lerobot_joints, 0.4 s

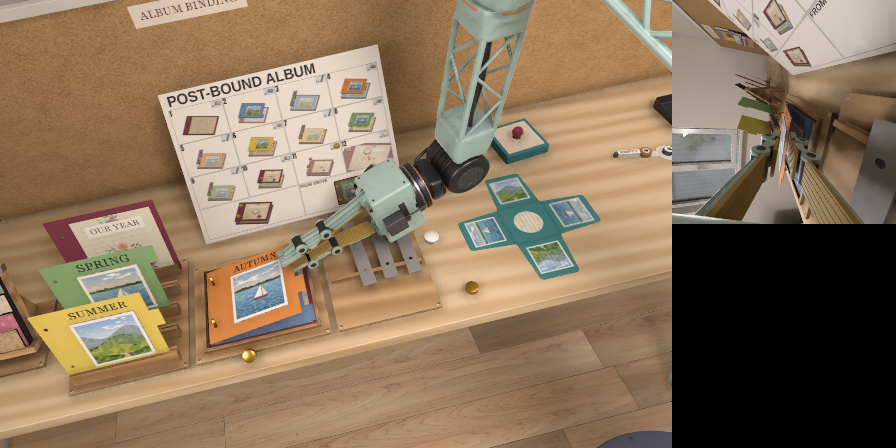R joints 61 57 116 -73 -73 99, 677 -521 51, 95 18 -26, -27 0 -96, 15. Torso joints 71. Base. Camera 634 46 778, -5 -65 -76, -98 19 -11
{"j1.pos": 60.7, "j2.pos": 57.4, "j3.pos": 116.3, "j4.pos": -73.3, "j5.pos": -72.8, "j6.pos": 99.0, "grip.pos": 9, "t1.pos": 70.9, "forward.pos": 0.0, "left.pos": 0.0, "turn_left.pos": 0.0}

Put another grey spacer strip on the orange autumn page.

{"j1.pos": 58.8, "j2.pos": 51.0, "j3.pos": 116.4, "j4.pos": -78.4, "j5.pos": -56.9, "j6.pos": 110.1, "grip.pos": 17, "t1.pos": 71.0, "forward.pos": 0.1, "left.pos": 0.0, "turn_left.pos": 0.0}
